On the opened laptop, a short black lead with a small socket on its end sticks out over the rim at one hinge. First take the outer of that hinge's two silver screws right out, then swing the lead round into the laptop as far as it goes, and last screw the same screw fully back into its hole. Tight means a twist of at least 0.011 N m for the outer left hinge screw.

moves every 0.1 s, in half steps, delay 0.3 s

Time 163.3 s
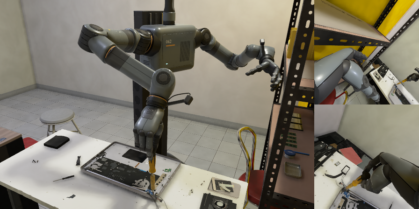C522 R493598401496600494443493418007t516529623i525560625m506545563r486543556e442528482 L613570500423538449441487580096t517513622i529394624m506393625r482393621e624580630

R510500503501588502500
R508500504503570501500e578520485
R503500503502540499500
R501498502500514500500
hold
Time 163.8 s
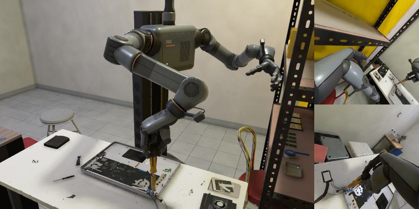C522 R495598402493600500400493497007t516529623i525560625m506545563r486543556e467536472 L613570500423538449441487580096t517513622i529394624m506393625r482393621e624580630

hold
hold
hold
Lr500501500
Lr502518501
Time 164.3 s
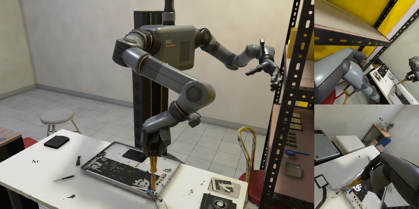C522 R495598403493600502402493516007t516529623i525560625m506545563r486543556e473538471 L613570500423538449441487580096t517513622i529394624m506393625r482393621e625580630

Lr504547491
Lr505561462
Lr503543447
hold
hold
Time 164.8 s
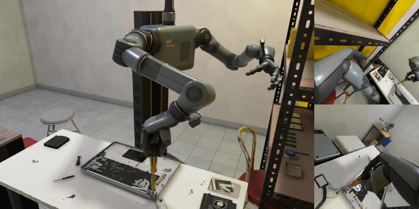C522 R495598403493600502401493515007t516529623i525560625m506545563r486543556e473538471 L613570500423538449441487580096t517513622i529394624m506393625r484417621e625580630

Lr500500495
Lt500498501i500502501m500502500
R500498500 L497502497t500493502i499507501m500508500
R500494500 L491504493498500501500t500489502i499511501m500512500
R500490500 L485508486497502503500t500490501i499512500m500512500
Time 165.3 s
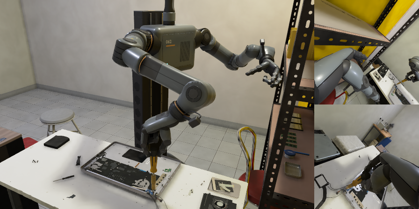C522 R495598403493600502401493515007t516529623i525560625m506545563r486543556e473538471 L613570500423538449441487580096t517513622i529394624m506393625r487460568e625580630

R500488500 L480514480497502503500t500488500i499511500m500512500
R503482501500496500500 L474518473497502503500t500490500i499512500m500512500
R506474504500490500500 L467522467495502504500t500490500i499512500m500512500
R507468508500484500500e484474502 L463524460493504505500t500489500i499511500m500511500
R510468511500480500500e482462504 L457528458492504507500t500490500i500505500m500505500
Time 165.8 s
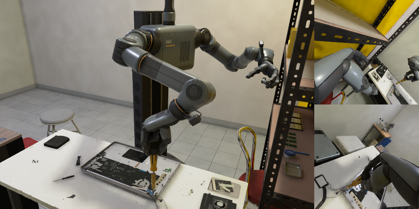C522 R495597403493600502401493515007t516529623i525560625m506545563r486543556e473537471 L610572497422536449442488581074t517499624i528410625m506409625r487460567e624583627

R513470512500476500500 L457530456494504506500t500500499
R516474516500472500500 L456528454494504506500t501488498i499509499m500508498r500500498
R519482517502468499500 L456528454492504507500t500498500i500501500m500502500r500499500
R518490515502466499500 L457528456491502505500t500491499i500504499m500504499r500500499
R518494515500464500500 L457530456493502505500t499503501i500496500m500498501r500500501
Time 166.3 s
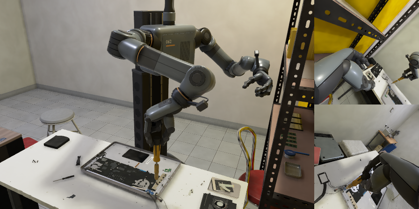C522 R498589405493600500400493499007t516529623i525560625m506545563r486543556e468530472 L599579486418529450446489583047t517485624i526423625m506422625r487460567e620590618

R519496517500464500500 L456530454494504506500
R521498518500464500500 L456528454494504506500
R519500517500464500500 L457528456494504506500t500501500m500499500
R519500517502464499500 L457528456494504506500
R519498519502462499500e478486510 L457530456494502506500
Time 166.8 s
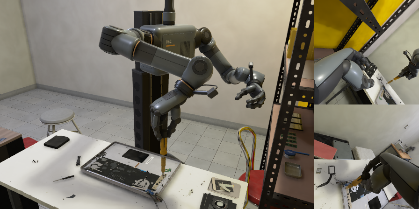C522 R503586409492600499405492470007t516529623i525560625m506545563r486543556e460527474 L588586475415522452449492586038t517480623i526426624m506426624r487460566e613596606

R519498517500462500500 L457530456491502505500
R519498517500464500500 L457530456492504507500
R519500519500464500500 L456528454494504506500
R519500517500464500500 L456528454494504506500
R519498517502464499500 L459528455493502505500
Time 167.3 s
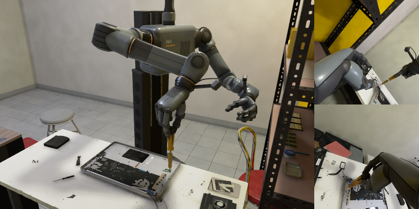C522 R508586413493600496421492439007t516529623i525560625m506545563r486543556e454524477 L575594462412513454453495588042t517482624i526424624m506424625r487460567e607599594

R519498517502462499500 L459528457495502504500
R519498517500464500500 L461526461495502504500
R519498519500464500500 L464524464495502504500
R519498519502464499500 L468520471497502503500
R519498517502464499500 L469516477
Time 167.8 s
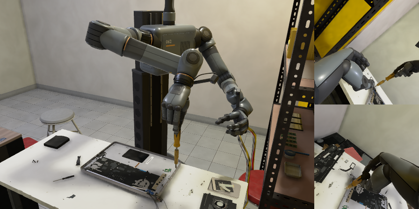C522 R514586418494600494450492414007t516529623i525560625m506545563r486543556e447523480 L562602449410504457457498590042t517482624i526424624m506424625r487460567e600597581

R519498517500462500500 L472514482498500501500
R517498517499462498500 L476512485
R517500517499464498500 L477510489
R519500517500464500500 L475508490
R521498516500462500500 L475508490e490492484
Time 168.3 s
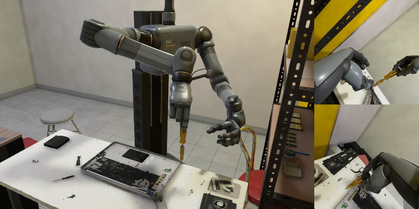C522 R519585422496600493483492402007t516529623i525560625m506545563r486543556e442522484 L552607441409500459459500591042t517482624i526424624m506424625r487460567e588597572

R519498517502464499500 L479508488e495490485
R517498517502464499500t505517495 L479510488e492490484
R519498517500464500500 L478510491e490492484
R516498516500468500500 L478506491
R513500512502472499500 L480506492
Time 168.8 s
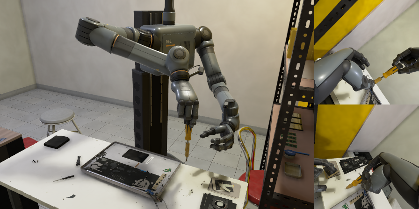C522 R524585426499600492518492402007t516529623i525560625m506545563r486543556e437521487 L546609438409500459459500591042t517482624i526424624m506424625r487460567e584596568

R510500509502480499500 L485506493e496492489
R506498506500488500500 L487504494e502490489
R505498502500494500500 L492504496
L493502498
hold
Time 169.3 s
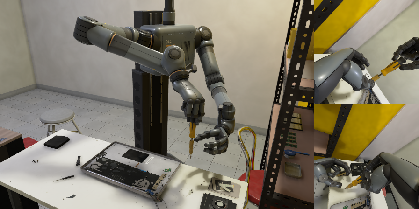C522 R528585430501600492545493411007t517529623i525560625m506545563r486543556e435520489 L540611435409499459459500591042t517482624i526424624m506424625r487460567e581594564

hold
hold
L499500503t500494500i500504500m500505500e510496499
L497502503
L492504503t500495500i500504500m500505500
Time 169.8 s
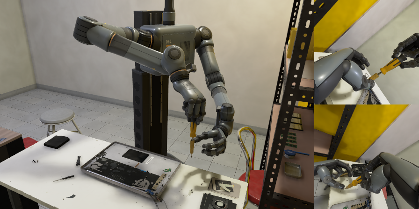C522 R529585430501600492547493412007t517529623i525560625m506545563r486543556e435520489 L538612435409500459459500591042t517482624i526424624m506424625r487460567e581593563

L486504503t500496500i500504500m500504500
L482502502502502499500i500504500e505494496
L481502500t501492498m500504499r500500499e506492492
L484502497t500499500i500501500m500501500r500501500e499494492
L484502497i500501500r500500501e495494491
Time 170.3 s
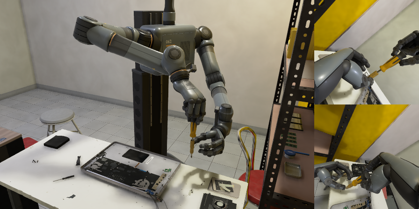C522 R529585430501600492547493412007t517529623i525560625m506545563r486543556e435520489 L536613435409500459459500591029t517475624i526430624m506431625r487460567e581593563

L490500495r500500501e497494492
L494500496t500502500e498494494
L497500499t500501500e501496496
hold
hold
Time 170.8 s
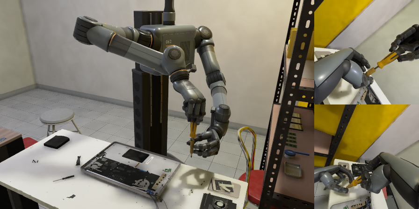C522 R529585430501600492547493412007t517529623i525560625m506545563r486543556e435520489 L532613434409500459459500591025t517474624i525432624m506432624r487460567e581591561

hold
Lt500497500i500502500m500503500
Lt500495500i500504500m500505500
Lt500495500m500505500
Lt500495500i500504500m500505500
Lt500495500i500504500m500505500
Lt500495500i500504500m500505500
